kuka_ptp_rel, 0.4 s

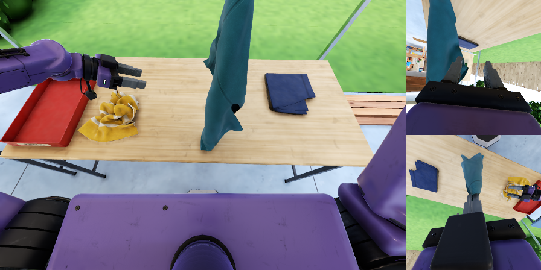R joints 148 4 62 45 36 -160 -98, 469 -69 658, 0 0 -100, -47 88 0, 2. L joints 159 59 11 113 3 -42 -68, 514 217 350, 33 -75 -58, 91 40 -1, 50. Torso joints 839. Base. Head 0 64. Camera 112 0 733, 44 0 -90, 0 -100 0

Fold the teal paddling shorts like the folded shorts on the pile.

R: PTP_REL {A1 0.52, A2 -0.76, A3 -2.98, A4 -0.23, A5 -0.38, A6 2.81, A7 -13.04}
R: GRIP(0.0)
L: PTP_REL {A1 -0.03, A2 0.04, A3 -0.02, A4 0.01, A5 -0.02, A6 0.02, A7 -0.05}
